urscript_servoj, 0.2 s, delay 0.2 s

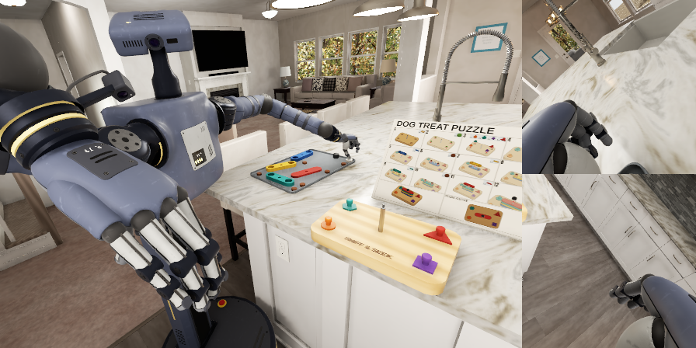R joints 45 124 -29 123 112 -58 14, 366 -439 1233, 0 0 -100, 100 0 0, 96, tips 15 -12 123, 21 106 124, 4 106 125, -13 107 122, -28 104 102. L joints 67 84 -92 83 23 -39 90, 530 677 958, 24 24 -94, -67 -66 -34, 23, tips 14 -21 125, 15 -73 125, 6 -44 74, -10 -40 66, -21 -39 60. Torso joints 759. Base. Camera 540 -584 1409, -35 85 -40, 94 34 -9
servoj([0.7897, 2.1678, -0.5137, 2.1388, 1.9594, -1.0085, 0.2529]) # right
rq_move(0) # right
set_thumb([0.015, -0.012, 0.123]) # right
set_index([0.021, 0.106, 0.124]) # right
set_middle([0.004, 0.106, 0.125]) # right
set_ring([-0.013, 0.107, 0.122]) # right
set_little([-0.028, 0.104, 0.102]) # right
servoj([1.1736, 1.4604, -1.6105, 1.4563, 0.3973, -0.6892, 1.5728]) # left
rq_move(194) # left
set_thumb([0.014, -0.021, 0.125]) # left
set_index([0.015, -0.073, 0.125]) # left
set_middle([0.006, -0.044, 0.074]) # left
set_ring([-0.010, -0.040, 0.066]) # left
set_little([-0.021, -0.039, 0.060]) # left
set_torso([0.759])
set_base([0.000, 0.000, 0.0000])

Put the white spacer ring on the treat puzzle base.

servoj([0.7908, 2.1684, -0.5144, 2.1394, 1.9598, -1.0085, 0.2526]) # right
servoj([1.1455, 1.4835, -1.6147, 1.5091, 0.3465, -0.7052, 1.6375]) # left
rq_move(196) # left
set_thumb([0.015, -0.021, 0.125]) # left
set_index([0.015, -0.072, 0.125]) # left
set_middle([0.006, -0.043, 0.074]) # left
set_base([0.000, 0.000, 0.0004])
